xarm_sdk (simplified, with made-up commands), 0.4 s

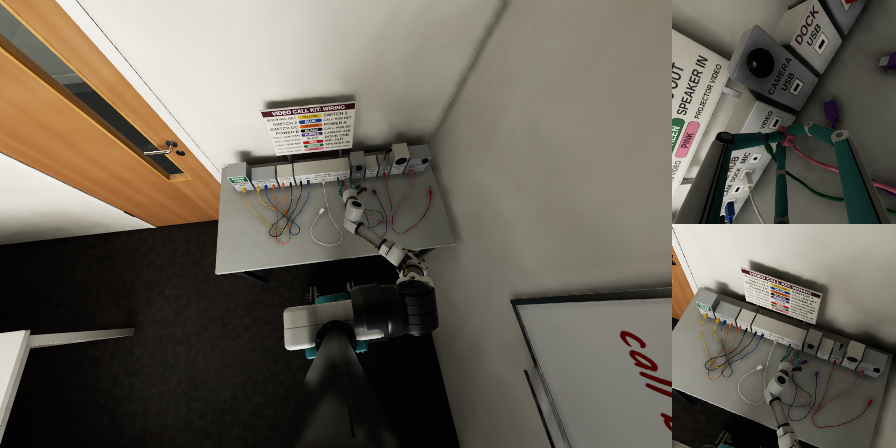R 717 -156 50, 85 0 -53, -53 1 -85, 9, tips 0 -5 195, 14 3 199, -14 3 198. Base. Camera 32 -14 1202, 36 -4 -93, -13 -99 0
arm.set_servo_cartesian([717.1, -156.4, 50.4, -122.1, 0.2, -90.4])
arm.set_gripper_position(45)
arm.move_thumb(0.0, -4.6, 195.3)
arm.move_index(13.8, 2.9, 198.8)
arm.move_middle(-14.2, 2.5, 198.4)
base.move(0.0, 0.0, 0.0)

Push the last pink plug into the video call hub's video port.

arm.set_servo_cartesian([720.1, -156.5, 48.3, -122.2, 0.1, -90.3])
arm.set_gripper_position(34)
arm.move_thumb(0.0, 4.1, 191.8)
arm.move_index(-11.2, -6.2, 188.8)
arm.move_middle(11.3, -6.6, 188.3)
base.move(0.2, -0.1, 0.0)
